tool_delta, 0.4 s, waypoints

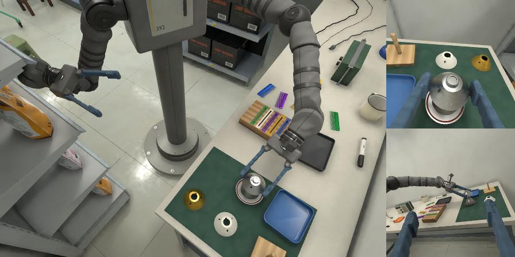R -266 524 482, 96 7 -29, -30 21 -93, 124. L 194 706 266, -60 56 -57, -69 -2 72, 73. Camera 797, 0 83 56, 100 0 0

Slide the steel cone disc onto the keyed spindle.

R500500500 L471499519500500500491
